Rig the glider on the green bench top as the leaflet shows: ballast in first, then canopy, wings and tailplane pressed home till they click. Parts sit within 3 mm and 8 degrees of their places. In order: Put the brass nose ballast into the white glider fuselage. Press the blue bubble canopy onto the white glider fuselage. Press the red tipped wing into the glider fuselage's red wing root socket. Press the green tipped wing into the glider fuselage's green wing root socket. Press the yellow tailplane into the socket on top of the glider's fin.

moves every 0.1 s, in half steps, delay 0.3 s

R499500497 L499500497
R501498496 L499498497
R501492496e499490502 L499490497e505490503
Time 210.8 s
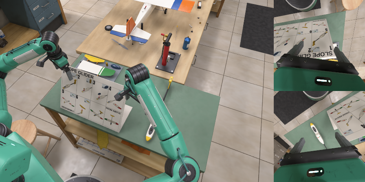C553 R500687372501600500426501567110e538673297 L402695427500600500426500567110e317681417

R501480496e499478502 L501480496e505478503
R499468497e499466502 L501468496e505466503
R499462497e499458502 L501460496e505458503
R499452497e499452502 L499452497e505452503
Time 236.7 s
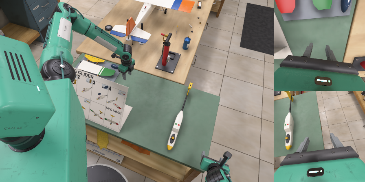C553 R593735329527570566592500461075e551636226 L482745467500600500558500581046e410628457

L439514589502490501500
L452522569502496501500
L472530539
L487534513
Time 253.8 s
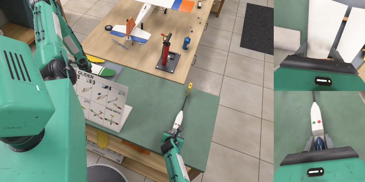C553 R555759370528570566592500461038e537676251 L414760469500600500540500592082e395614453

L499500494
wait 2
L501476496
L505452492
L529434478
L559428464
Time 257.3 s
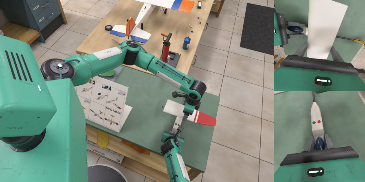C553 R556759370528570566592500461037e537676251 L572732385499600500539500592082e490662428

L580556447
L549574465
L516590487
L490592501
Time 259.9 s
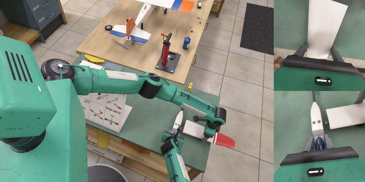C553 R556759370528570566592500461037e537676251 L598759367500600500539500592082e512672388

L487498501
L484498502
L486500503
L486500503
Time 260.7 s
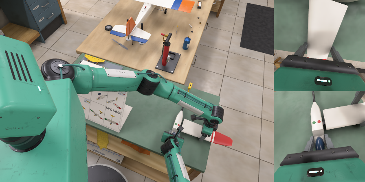C553 R556759370528570566592500461037e537676251 L595758369500600500539500592082e509672393

L489498502
hold
L493500500
hold
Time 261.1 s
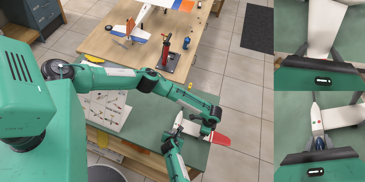C553 R555759370527570566592500462037e537675251 L593758369500600500539500592082e508672396

L498500496
L499500497
L502500497
hold
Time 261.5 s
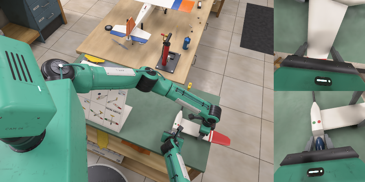C553 R555759370527570566593500462037e537675251 L593758370500600500539500592082e508672397

hold
hold
R495500497 L496500499
L496500499500500500514
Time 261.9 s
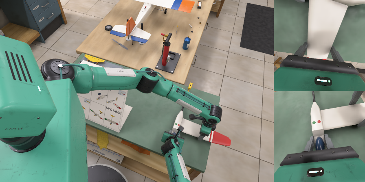C553 R556759370527570566592500462037e538675251 L593758369500600500539500592082e508672396

L496500499500500500511
hold
hold
hold
hold
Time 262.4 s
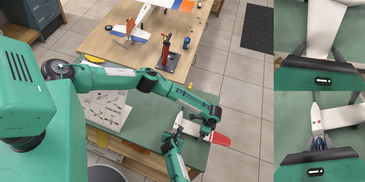C553 R556759370528570566592500461037e537676251 L593758370500600500539500592093e508672396

L495476497
L490452501
L474436519
L449434538
L421442558502490501500
L404456571502478501500e427480605
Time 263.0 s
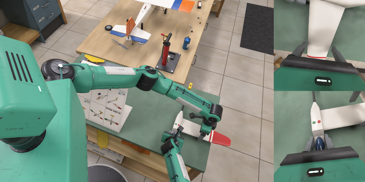C553 R556759370528570566592500461037e537676251 L593754370500600500539500592093e507670400

L393472576500462500500e414484602
L390484577499452502500e407490592
L388494577499442502500e402494581
L387498579499438502500e397490574
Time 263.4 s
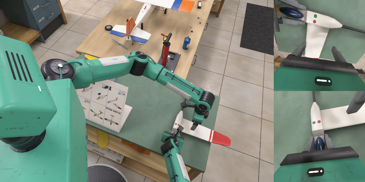C553 R555759370528570566592500461037e537676251 L578742381500600501532499595093e495666421

L387500579500432500500
L388502577500428500500
L389504575499428502500
L388504577499424502504
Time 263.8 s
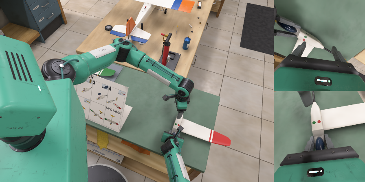C553 R555759370528570566592500461037e537676251 L556739398501600500494500600093e474663439

L389506575500422500500
L387506574502420501500
L390506574502420501500
L389506575500418500500
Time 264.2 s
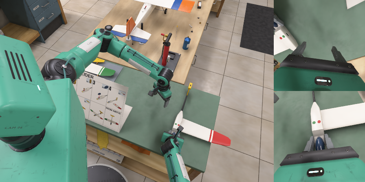C553 R555759370528570566592500461037e537676251 L533740415501600500443501582093e450657451

L389506575500420500500
L389506575500420500500
L390506574500420500503
L389506575500422500500
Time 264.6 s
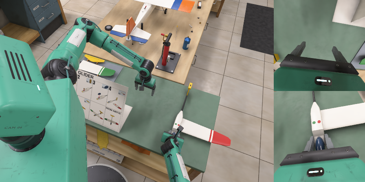C553 R555759370528570566592500461037e537675251 L509741431501600500407500536097e427646457

L389508575500424500500
L387508574502426501495
L387508574502430501500e465454491
L390508574501434498500
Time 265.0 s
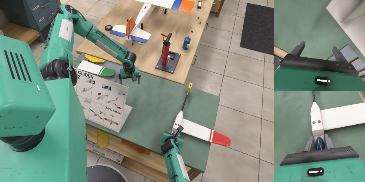C553 R555759370528570566592500461037e537675251 L486743448501600500402501479100e412629457

L390508574501438498500
L385508573500442500500
L388510573500450500500
L388510573502458501500
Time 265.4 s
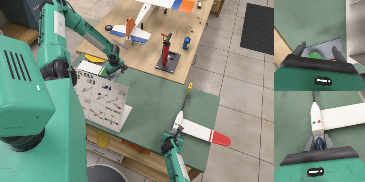C553 R556759370528570566592500461037e537675251 L463744464501600500426501433095e403616455

L387512574502474501500
L392514570
L399518563
L416520552
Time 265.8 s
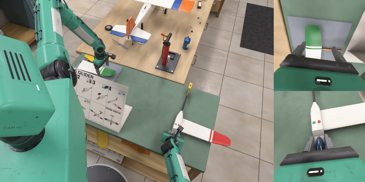C553 R556759370528570566592500461037e537675251 L439747481500600500457500410095e399609453

L447524534
L474526514
L493518500
hold
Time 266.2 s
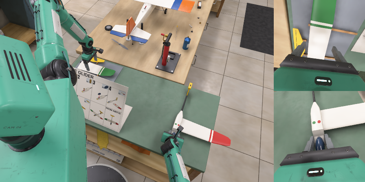C553 R555759370528570566592500461037e537675251 L419750495500600500460500408095e397612453

hold
hold
hold
hold
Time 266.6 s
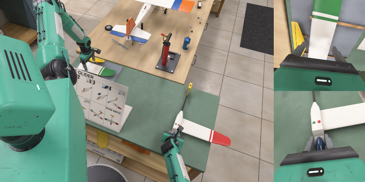C553 R556759370528570566592500461037e537675251 L416754497500600500460500408095e398615454

hold
hold
L499500494
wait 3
L502504494501500498496
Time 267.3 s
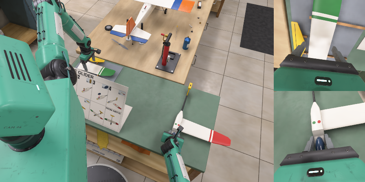C553 R555759370528570566592500461037e537675251 L416754497500600500460500408095e398615454

L502508489
L502514489498498499500
L501520496
L499524497500500500500
L498522496
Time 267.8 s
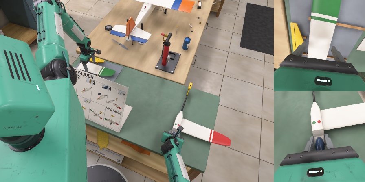C553 R555759370528570566592500461037e537675251 L416755496501600501460501408091e398616454

L499516497
L498508496
hold
L498500496
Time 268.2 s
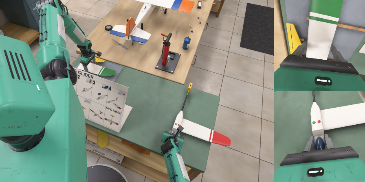C553 R556759370528570566592500461037e537675251 L416759496501600500460500408091e400619455

L498500496500500500482
hold
hold
hold
